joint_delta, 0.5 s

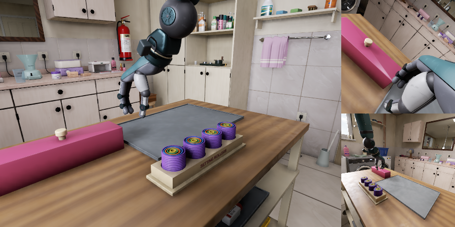R joints -16 53 113 -23 9, 568 164 127, -1 9 -100, 99 15 0, 36, tips 15 21 124, 24 72 125, 7 72 125. Torso joints 808. Camera 138 417 274, 72 -62 -30, -66 -75 -2

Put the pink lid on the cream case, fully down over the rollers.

R422580275643533499t500500500i500500500m500500500
